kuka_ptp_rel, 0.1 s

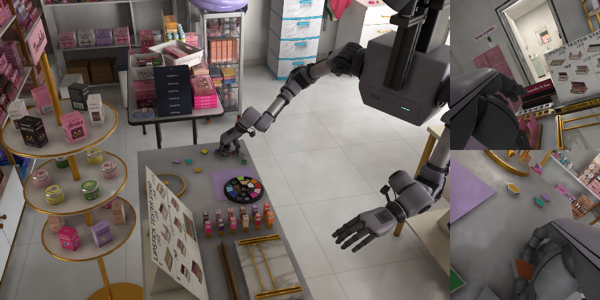R joints -29 52 98 15 -40 59, 356 -575 -1, 0 0 -100, 86 -51 0, 12, tips 16 27 109, 23 65 110, 5 43 74, -11 40 66, -27 37 59. L joints 10 0 120 23 -65 -4, 570 188 222, 43 -34 -84, -86 13 -49, 96, tips 15 12 123, 26 -105 124, 5 -106 125, -16 -106 122, -40 -102 103. Torso joints 504. Base. Camera 1370 534 1102, -54 -61 -58, -75 66 0

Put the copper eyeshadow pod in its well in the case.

R: PTP_REL {A1 0.02, A2 -0.06, A3 0.03, A4 -0.03, A5 -0.04, A6 -0.03}
R: SET_thumb({thumb_x -0.1, thumb_y 0.4, thumb_z -0.9})
R: SET_index({index_x -0.3, index_y 0.4, index_z -1.9})
L: PTP_REL {A1 0.01, A2 0.08, A3 0.01, A4 0.04, A5 0.00, A6 0.03}
